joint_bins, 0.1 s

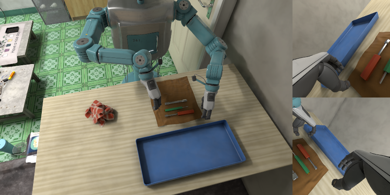R joints 110 16 -87 84 -115 75 -121, 628 -11 157, 0 -1 -100, 98 22 0, 40, tips 15 19 124, 21 73 125, 4 75 125. L joints 73 37 -46 84 49 -74 21, 669 246 57, 0 0 -100, -98 21 0, 38, tips 15 -21 124, 21 -74 126, 4 -74 125. Torso joints 191. Base. Camera 1062 -99 877, -54 6 -84, 15 99 -2

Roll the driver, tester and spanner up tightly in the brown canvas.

121 122 125 115 125 118 121 94 128 127 128 128 129 128 128 128 128 128 128 128 128 128 128 128 97 128 127 128 128 129 128 128 128 128 128 128 128 128
